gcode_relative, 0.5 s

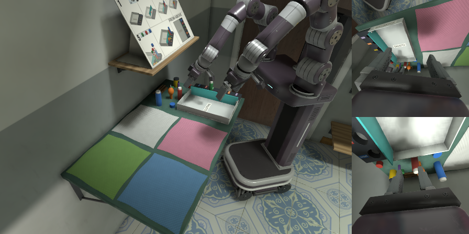R 547 -97 110, 39 -31 -87, 62 79 0, 40. L 441 189 215, 16 -34 -93, 90 45 0, 94. Base. Camera 794 890 704, -13 -76 -64, -98 18 -1

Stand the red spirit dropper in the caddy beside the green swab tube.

T1 G91 G1 X25.4 Y-0.5 Z-13.7
